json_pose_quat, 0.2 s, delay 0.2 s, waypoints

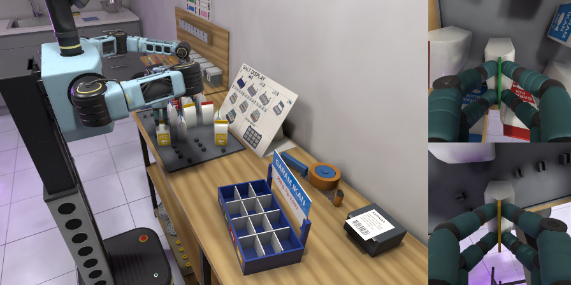R 323 96 127, 0 0 -100, -29 -96 0, 1, tips 19 -9 131, 19 8 131, -19 8 131, -19 -9 131. L 523 314 127, 0 0 -100, -99 -11 0, 0, tips 19 8 131, 19 -8 132, -19 -8 132, -19 8 132. Base. Camera 62 -974 768, 35 74 -57, 90 -44 -1
{"right": {"position": [0.323, 0.096, 0.127], "rotation": [0.000, 0.989, -0.145, 0.000], "gripper": 0.001, "thumb": [0.019, -0.009, 0.131], "index": [0.019, 0.008, 0.131], "middle": [-0.019, 0.008, 0.131], "ring": [-0.019, -0.009, 0.131]}, "left": {"position": [0.523, 0.314, 0.127], "rotation": [0.000, 0.746, -0.666, 0.001], "gripper": 0.000, "thumb": [0.019, 0.008, 0.131], "index": [0.019, -0.008, 0.132], "middle": [-0.019, -0.008, 0.132], "ring": [-0.019, 0.008, 0.132]}, "base": [0.000, 0.000, 0.000]}

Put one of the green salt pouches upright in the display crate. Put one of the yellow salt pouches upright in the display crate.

{"right": {"position": [0.324, 0.098, 0.131], "rotation": [0.001, 0.988, -0.153, 0.001], "gripper": 0.000, "thumb": [0.019, 0.016, 0.116], "index": [0.019, -0.027, 0.104], "middle": [-0.019, -0.028, 0.105], "ring": [-0.019, 0.027, 0.105]}, "left": {"position": [0.524, 0.315, 0.129], "rotation": [-0.001, 0.748, -0.664, -0.002], "gripper": 0.001, "thumb": [0.019, -0.016, 0.115], "index": [0.019, 0.028, 0.104], "middle": [-0.019, 0.029, 0.103], "ring": [-0.019, -0.028, 0.103]}, "base": [0.000, 0.001, 0.000]}
